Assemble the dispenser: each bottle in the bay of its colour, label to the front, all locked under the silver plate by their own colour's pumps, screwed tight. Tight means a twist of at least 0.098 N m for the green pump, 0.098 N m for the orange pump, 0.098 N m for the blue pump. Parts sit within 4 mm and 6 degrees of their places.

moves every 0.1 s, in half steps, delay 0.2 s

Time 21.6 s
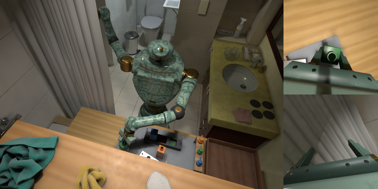C550 R397634520431485430430535562110e442712580 L475776370471592473434501575047e561722404

L554400505500464500500
L572414507502450500500
L586430508502442498500e548454490
L595450510502436498500e550462492
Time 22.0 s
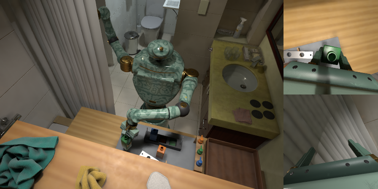C550 R397634520431485430430535562110e442712580 L486753371477591467417500556047e569709401

L597464511500434498500
L601476511500432498500
L601484513500430500500
L601492513502430500500
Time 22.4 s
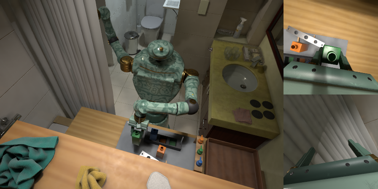C550 R397634520431485430430535562110e442712580 L503745372492591460402500520047e580701400

L601496513502432498500
L601502515502432498500
L599504517500432498500
L599508517500432500500e550482506
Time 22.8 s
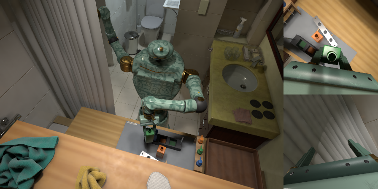C550 R397634520431485430430535562110e442712580 L523744375511592462404499472047e590698400

L597514517500432500500
L595518518502434500500e554490507
L591526518502436498500
L587538516502438498500e552512506
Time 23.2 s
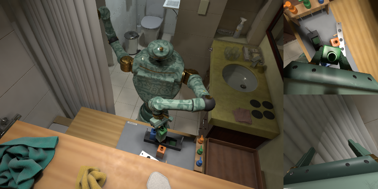C550 R398634521431485430430535562110e442712580 L543746379526592470428498431047e602695401

L581552516500442500500e552522506
L565562513500454500500
L545566512500468500500
L524556507502482500500
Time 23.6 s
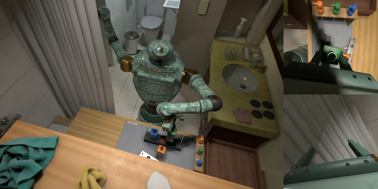C550 R397634520431485430430535562110e442712580 L560754382536592484463498407047e612699402

L508534502
L502518500
L500508502
hold
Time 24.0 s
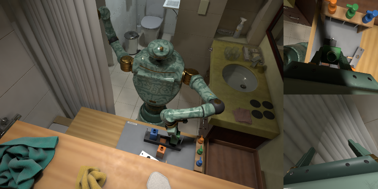C550 R397634520431485430430535562110e442712580 L564764383538592489474499404047e614706402

L500500500
hold
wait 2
L498506502
L498512502
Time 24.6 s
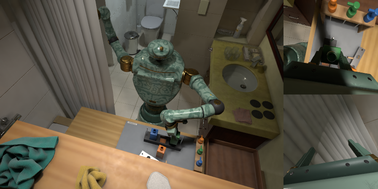C550 R398634520431485430430535562110e442712580 L565765383538592489473499404047e614706402

L498518502
L500522502
L500526502
L500528500
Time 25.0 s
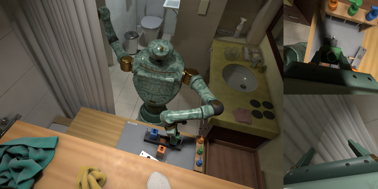C550 R398634520431485430430535562110e442712580 L564769384538592489473499404047e614708401

L500530500
L500530500
L500524500
L500516500498500500500
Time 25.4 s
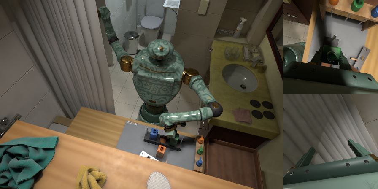C550 R397634520431485430430535562110e442712580 L564775384538592489473499404047e614712401

L500508500
hold
L500500500
hold
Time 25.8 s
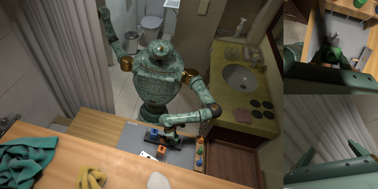C550 R398634520431485430430535562110e442712580 L564777384538592488473499404047e613714401

L500500502500500500515
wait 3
L500498500
L496486500
L490472502
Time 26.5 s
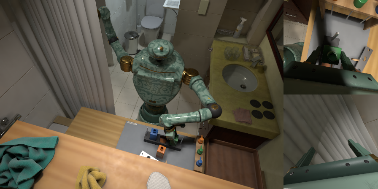C550 R398634520431485430430535562110e442712580 L564777384538592488473499404062e613714401

L478448503502500502500
L466432500504502508500
L453436478511506527500
L446452455520508547506
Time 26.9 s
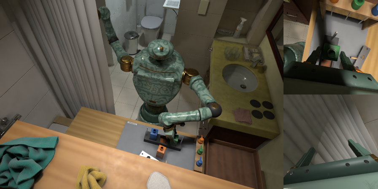C550 R398634520431485430430535562110e442712580 L561770384537592489473499404062e611708401

L447476432527512563500
L450492420527514571500
L456504424523512569500
L465510438517508557500
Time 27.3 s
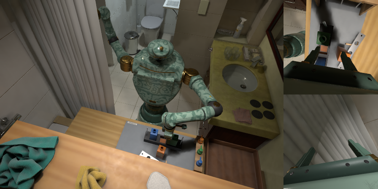C550 R398634521431485430430535562110e442712580 L550761374503600502466503406068e615714401

L478516461510504538500
L489516480505502520500
L496512492
L498508496500502504500
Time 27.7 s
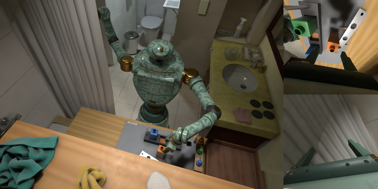C550 R398634520431485430430535562110e442712580 L544764363470594514460501408068e615722402

hold
hold
hold
L496510502
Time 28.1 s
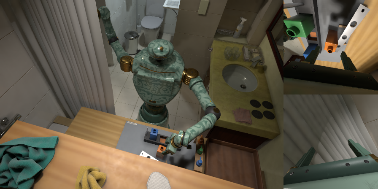C550 R398634520431485430430535562110e442712580 L544765362467593515459500409068e615723402

L492524502500500502500
L486544505
L480556507498500502500
L480554509
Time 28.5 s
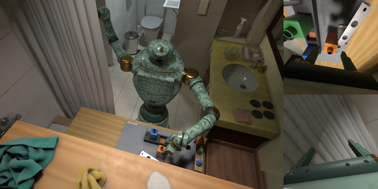C550 R398634520431485430430535562110e442712580 L542770363466593515459500409068e614726402

L484544509
L490530506
L494520504
L496508502
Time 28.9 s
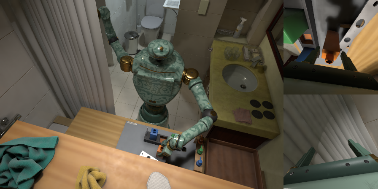C550 R397634520431485430430535562110e442712580 L539780364466593514459499409068e613732402

L498504500
hold
L500500500
L500500502500500500474
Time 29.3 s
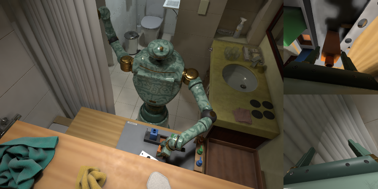C550 R397634520431485430430535562110e442712580 L538781364466593514459499409068e612732402

hold
hold
hold
hold
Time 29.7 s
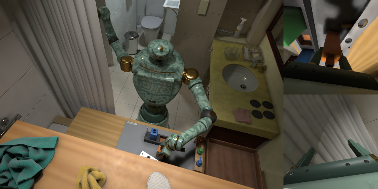C550 R398634520431485430430535562110e442712580 L538781365466593514459499409048e612732402

hold
L500484500
L500466500
L500436504500508500500
L502412508500518500500
L505402514500536500500
L505408522500552500500
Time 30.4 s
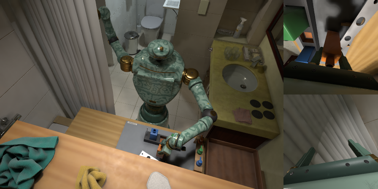C550 R398634520431485430430535562110e442712580 L538772365467593515456499410048e612726401

L507426526502564500500
L509446526502570498500
L509462526500572498500
L509472526500572500500
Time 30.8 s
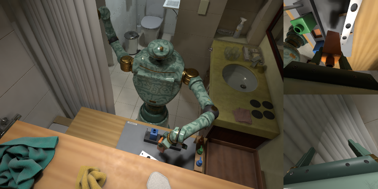C550 R398634520431485430430535562110e442712580 L540754370477593529421500438048e607713399

L511478525500574500500
L511484524500574500500
L511490522500572500500
L511492522500572500500
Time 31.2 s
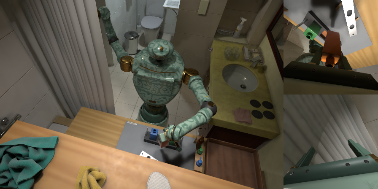C550 R398634520431485430430535562110e442712580 L542749375495593536401500486048e601704399

L511494522500572500500
L511498522502572500500
L509500520502572500500
L509502518500572500500
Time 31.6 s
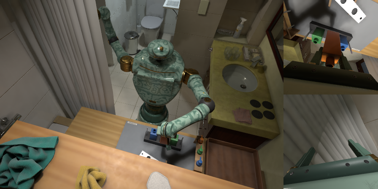C550 R398634520431485430430535562110e442712580 L544748379513593535407500537048e596697400

L509504518500572500500
L509504518500570500500
L509506516500570500500
L507510516500568500500
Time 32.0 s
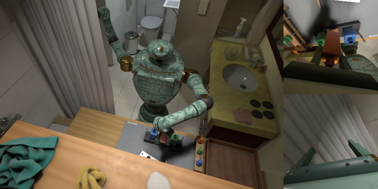C550 R397634520431485430430535562110e442712580 L545749382528593526433500574048e594692402

L507514514502568500500
L507518514502566500500
L505526514500566500500e508502500
L503534514500564500500e510514496
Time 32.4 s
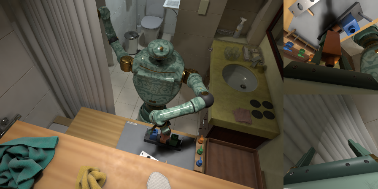C550 R397634520431485430430535562110e442712580 L547751385537592510476499597048e594689403

L503548514502554500500e510520494
L502554510502542502500
L502546506500526502500
L500530502
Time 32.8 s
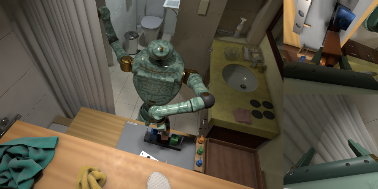C550 R397634520431485430430535562110e442712580 L547760388538592494518499598048e596692402

L500518502500502500500
L500510500
hold
hold
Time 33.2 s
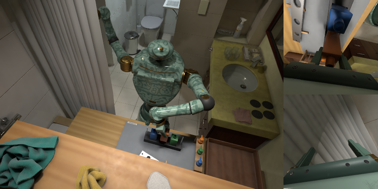C550 R397634520431485430430535562110e442712580 L547766388537593491527499596048e596695401

hold
L498504502500502500500
L496510502
L496518502500502500500
L498522500
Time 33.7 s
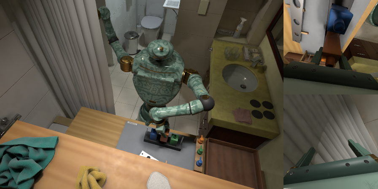C550 R398634520431485430430535562110e442712580 L547767389537593490527499596048e596696401

L500526500
L502528500
L500530502
L500528500500500502500
